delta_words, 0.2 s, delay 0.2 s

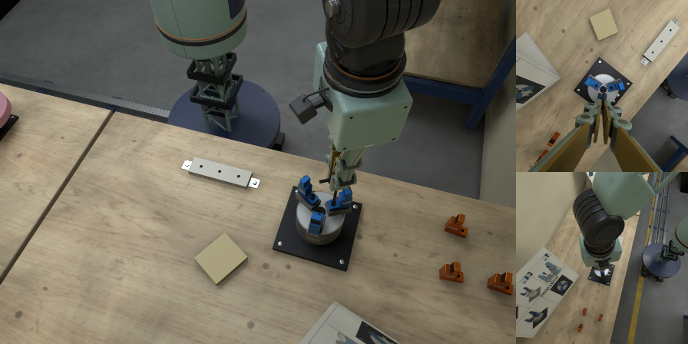R 100 586 351, 0 100 0, -19 0 98, 4. Camera 778, -5 85 53, 100 6 0

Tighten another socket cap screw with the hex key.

R right 0 cw 39 close 4
